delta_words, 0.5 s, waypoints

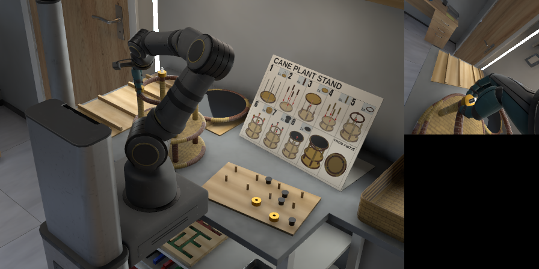R -188 761 1468, 1 100 0, -19 0 98, 23, tips 13 21 105, 17 56 105, 3 57 105. Base. Camera 1005, 0 53 84, 100 -1 0

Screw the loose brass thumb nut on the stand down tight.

R right 2 down 1 away 1 cw 31 close 16t500512497i500494499m500496499 B500500500
